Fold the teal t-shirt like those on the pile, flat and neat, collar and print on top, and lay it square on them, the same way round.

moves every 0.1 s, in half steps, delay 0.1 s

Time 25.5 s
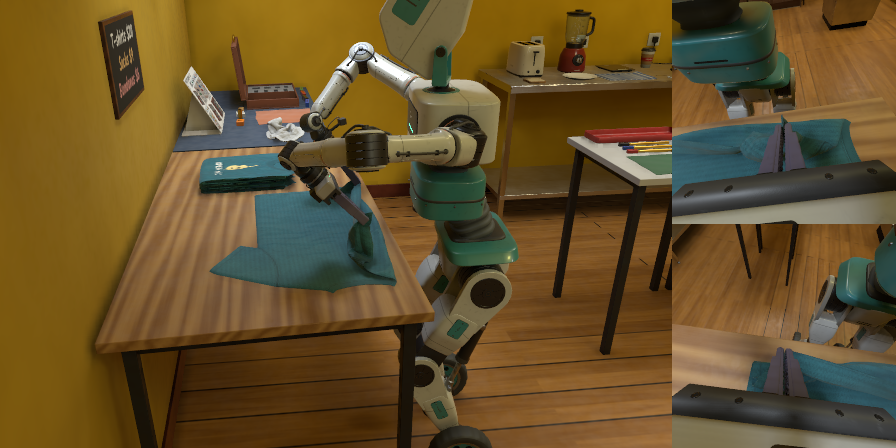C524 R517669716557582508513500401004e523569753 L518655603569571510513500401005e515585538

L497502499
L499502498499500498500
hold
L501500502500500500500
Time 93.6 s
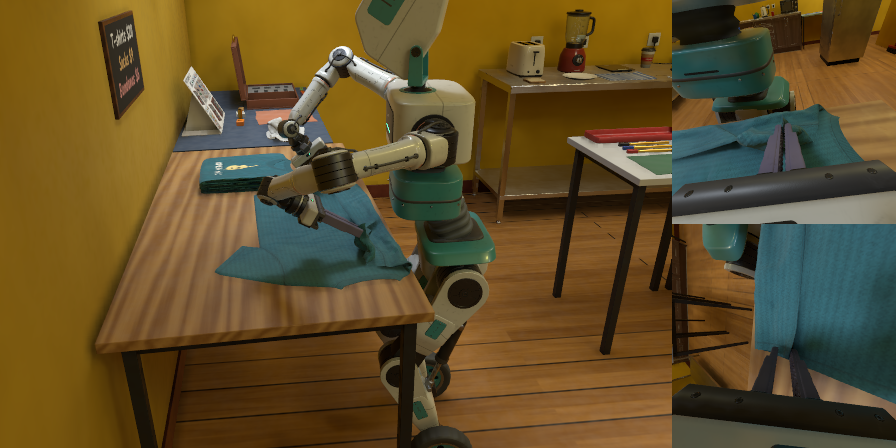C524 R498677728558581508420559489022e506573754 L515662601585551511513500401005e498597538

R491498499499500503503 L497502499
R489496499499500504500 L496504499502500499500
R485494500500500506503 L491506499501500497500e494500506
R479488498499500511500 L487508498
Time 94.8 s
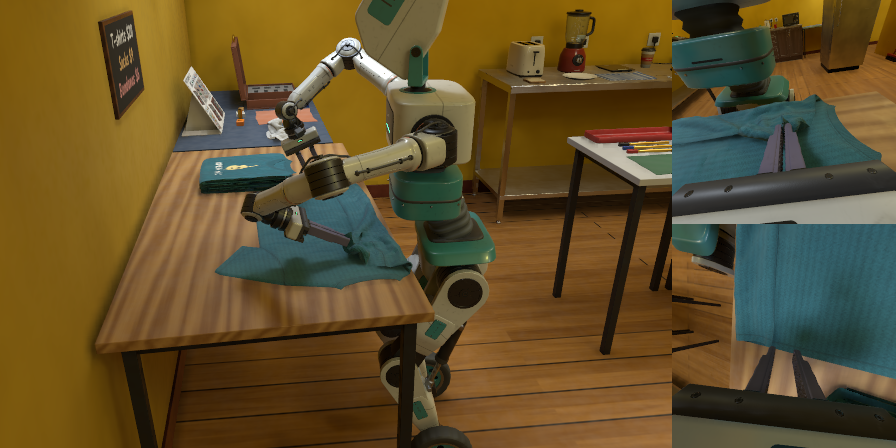C524 R482669726535594505407535488032e512566757 L505668599589544513514500401005e493603545

R451490490496500520500 L479514498499500498500
R453490490497500518500 L479512498499500498500
R460492494498500515500 L480510498
R471494494498500513500 L484508497499500498500
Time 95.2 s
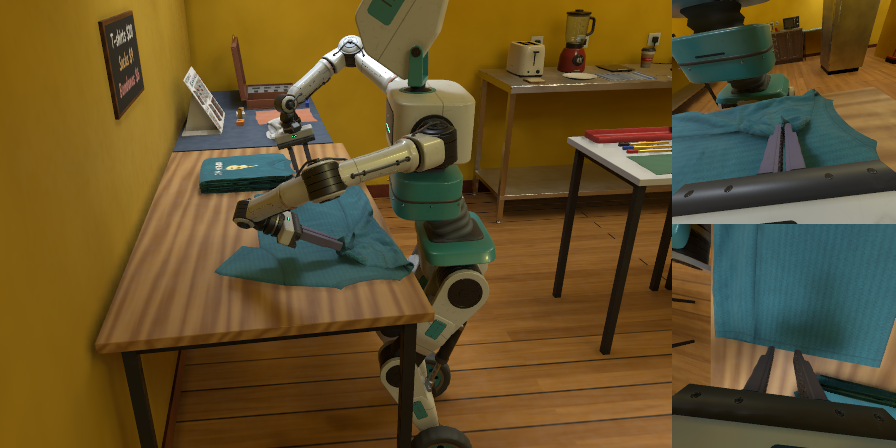C524 R472666724521598503403521487035e514564757 L501671599590542513514500401005e491607549

R480496496499500509500 L489506497
hold
R497500499
hold
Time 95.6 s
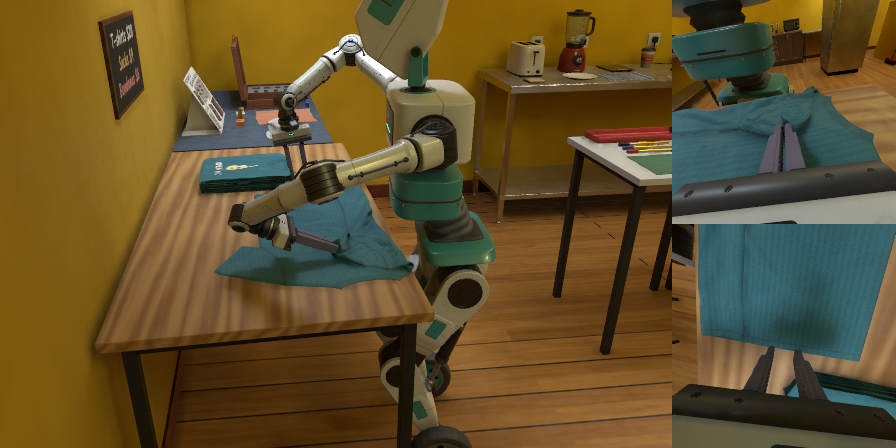C524 R467665723514599502402514487035e514563757 L498672598590541513514500401005e491608552

hold
L500500500500500500508
L498500501
L498500501501500502500
L496502499499500504509
L493502498500500506500
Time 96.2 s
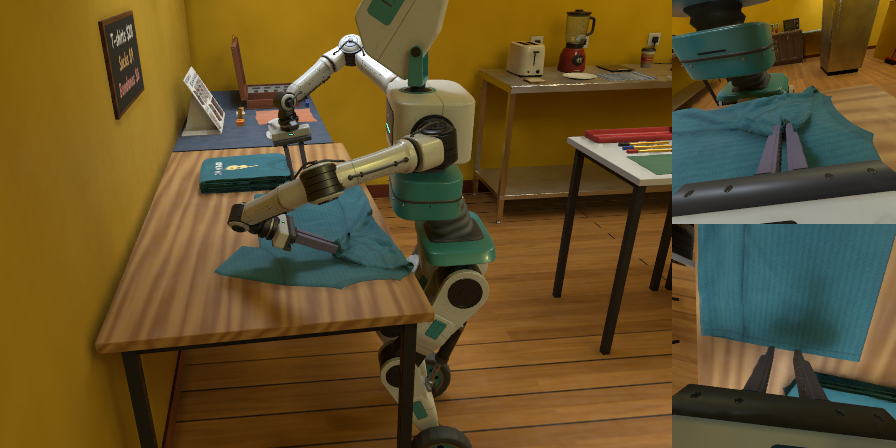C524 R467665723514599502402514487035e514563756 L498672598590541513514500401009e491608552

L491502499500500506500
L487502500499500511500e496480501
L483502499498500513500e501476496
L480502498497500516503
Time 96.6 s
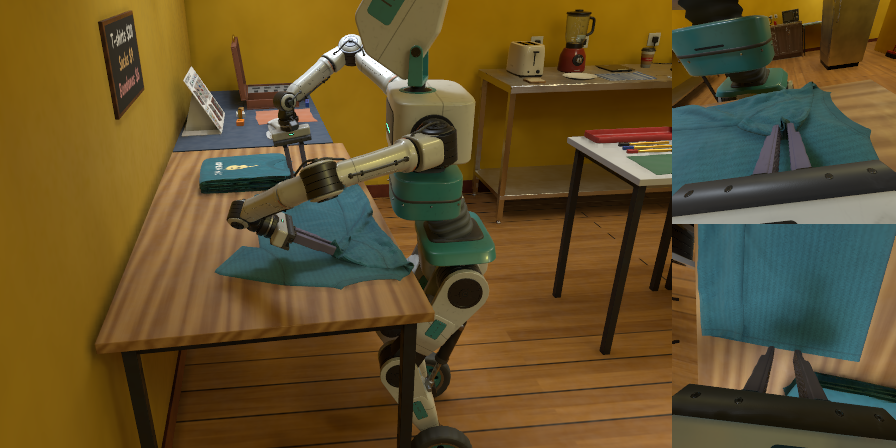C524 R467665723514599502402514487035e514563757 L496673598588546512514500401014e490606551

L476504497497500518500
L472502496498500520500
L472502496497500518503
L470502497498500520500
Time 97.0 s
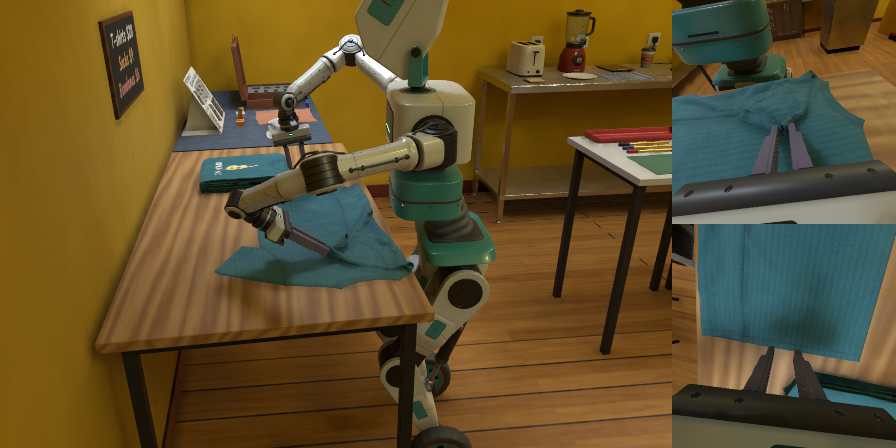C524 R467665723514599502402514487035e514563757 L491673597581558511514500401017e491602550

L467500496498500521505
L465492494497500524500
L464486492496500526504
L462478493496500526500
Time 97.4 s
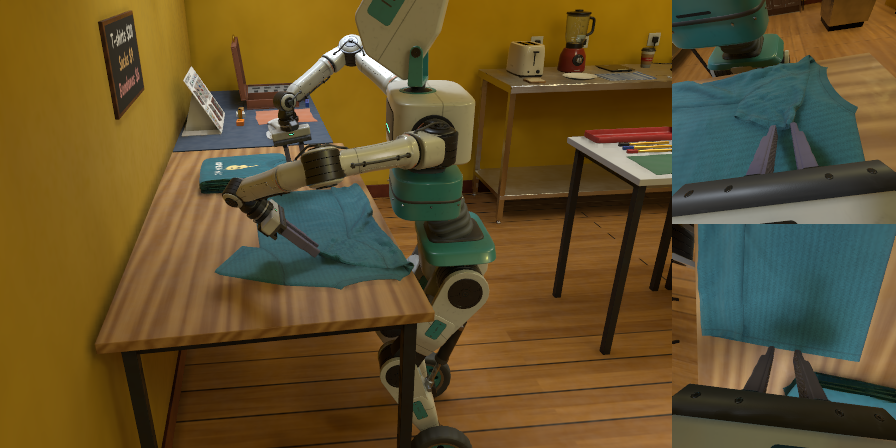C524 R467665723514599502402514487035e514563757 L484673596571570510514500401025e492597548

L462476493498500526504e510460486
L467476494496500522500
L470478492497500518500
L477482495498500513500
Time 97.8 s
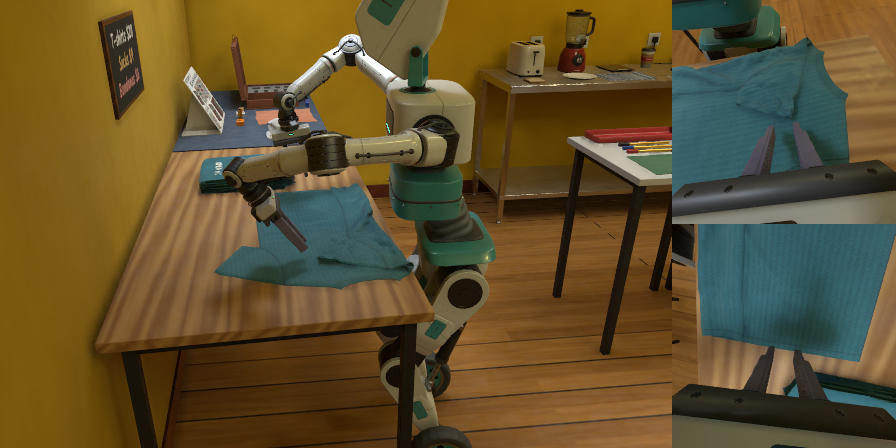C524 R467665723514599502402514487035e514563757 L476668595556583508514500401033e494589545

L484488497499500509500
hold
hold
L500500500
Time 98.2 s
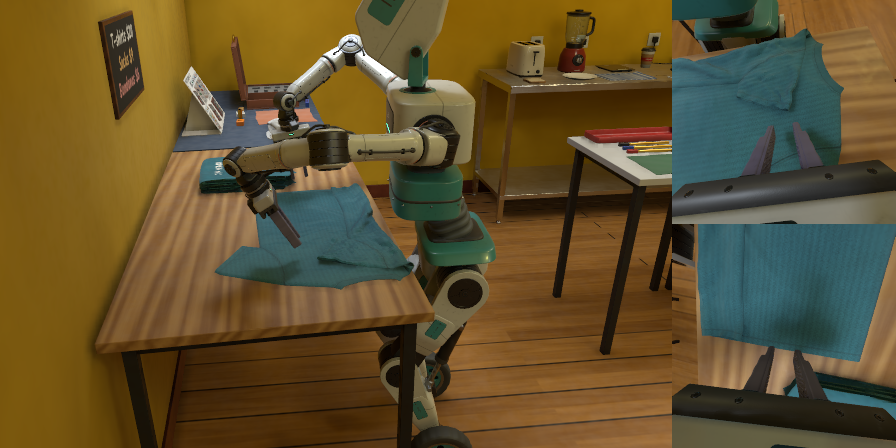C524 R467665723514599502402514487035e514563757 L472665594550586507514500401033e495586544

hold
L498500501
L493498498499496503500
R498496501 L489496497495488506500
R497492499501500502500 L480496496492482507500
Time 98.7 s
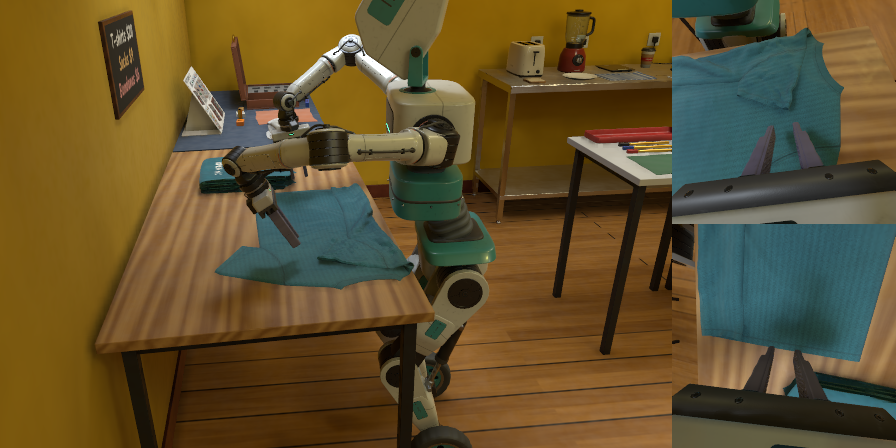C524 R467665723514599502402514487035e514563757 L471665594549587507516500401033e495586544

R497490499 L473494494490476507500
R496488499499500503500 L469494493488472510500
R496486499499500503500 L466494492488472510503
R496484499499500503500 L467496494488472510500
